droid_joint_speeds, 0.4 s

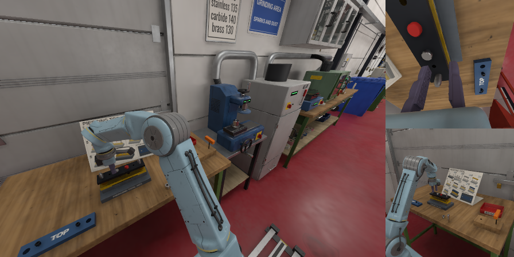R joints -3 30 28 85 -38 81 -80, 561 196 145, 1 0 -100, -100 1 -1, 30. Torso joints 450. Base. Camera 16 134 585, 73 -49 -48, -56 -83 0

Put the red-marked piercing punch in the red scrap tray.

[0.19, 0.06, -0.05, -0.07, 0.00, 0.01, -0.25, 0.58, 0.000, 0.000, 0.000, 0.000]
